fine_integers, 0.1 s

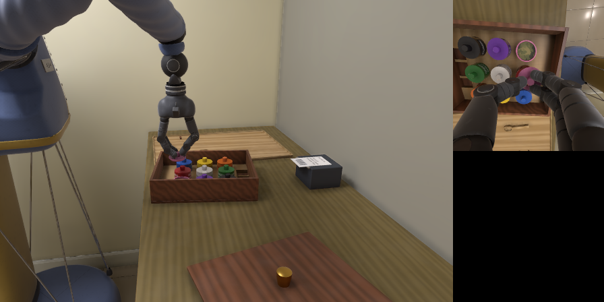R 532 -314 130, 0 1 -100, -97 24 0, 4, tips 0 -14 175, 15 12 177, -15 13 177. Base. Camera 386 -1275 475, 29 90 -34, 95 -30 1
53238,-31449,12998,-19295,24711,127,413,0,-1396,17527,1517,1229,17725,-1517,1304,17723,0,0,0

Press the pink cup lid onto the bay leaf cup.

53265,-35319,12216,-19312,24764,-20,0,0,-873,17321,1517,853,17600,-1517,927,17584,-1,-4,0
